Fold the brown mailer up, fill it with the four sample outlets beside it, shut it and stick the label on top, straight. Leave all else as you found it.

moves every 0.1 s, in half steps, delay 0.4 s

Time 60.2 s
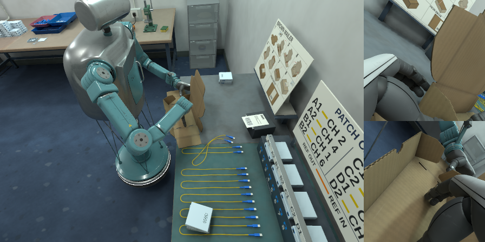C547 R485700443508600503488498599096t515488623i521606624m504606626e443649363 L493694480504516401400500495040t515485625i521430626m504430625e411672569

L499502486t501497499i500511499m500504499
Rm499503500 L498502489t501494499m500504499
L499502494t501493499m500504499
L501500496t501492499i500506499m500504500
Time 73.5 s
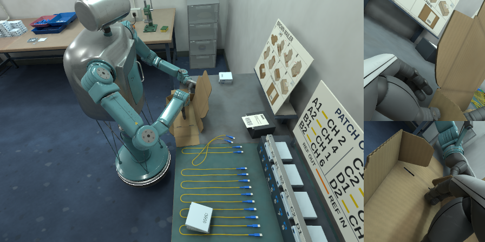C547 R488700457508600501509498600096t516490623i521606624m504606625e447655372 L502694486487516402401500514027t515475624i521432625m504432626e424669570

R502494502496498499500 L460486576510494500500e449454558
R508490510496490491500t501500500m500502500 L475492548508496499500
R517492517497480483500t499496500m501499500
R523498520496476479500m501498499 L500500500
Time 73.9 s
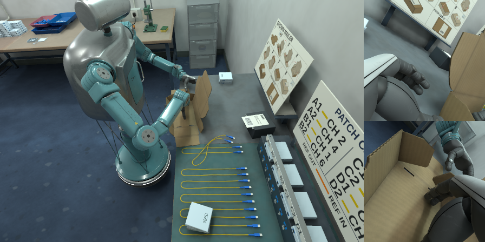C547 R488700457508600501509498600096t516491623i521606624m504606626e447655372 L498692500497520402400500503050t515486624i521421625m504420626e416666577

R522500522498476479500t499496499m500498499
R520500522499484486500
R517502519t500499500m500499500
R515502521500502498500
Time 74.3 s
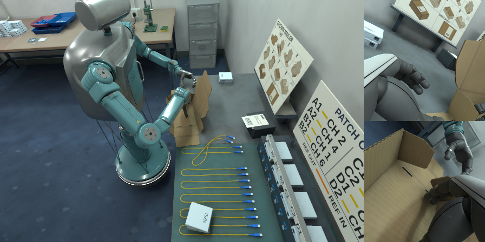C547 R490699460516599500500500600096t516490623i521606624m504608626e449654374 L494691508500525403400500500051t515486624i521420625m504420626e409660585

R514500523500504500500
R516498525500504500500
R516500525500504500500
R516500525500504500500m500501500
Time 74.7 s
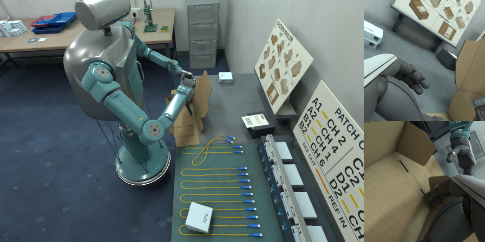C547 R495699465525597500491502600096t515487623i521606624m504606625e453654379 L494691508500525403400500501051t515486624i521420625m504420626e409660585

R514500523500504500500
R514500525500504500500
R511500520502504502500 L498500502500502498500
R495498493502508513500 L492502511506506487500
